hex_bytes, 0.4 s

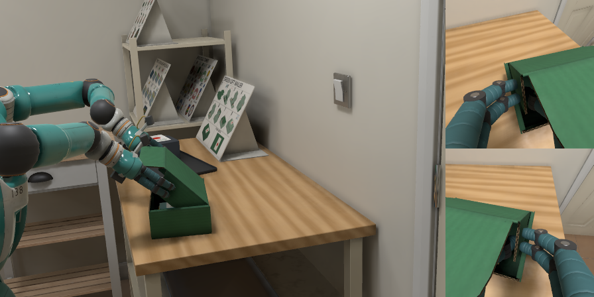R -165 413 1246, 70 66 27, 37 -2 -93, 1, tips 0 -10 145, 12 10 146, -12 6 146. L -184 414 1457, 73 67 -14, -22 2 -98, 0, tips 0 10 146, 12 -10 146, -12 -5 146. Base. Camera 539, -2 25 97, 100 6 0

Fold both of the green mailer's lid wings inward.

66A7896EA800800800F7F8007DA8018008407FD8008298037FD7FE7FB800800800FFF8008008008008167F1800800800800800800
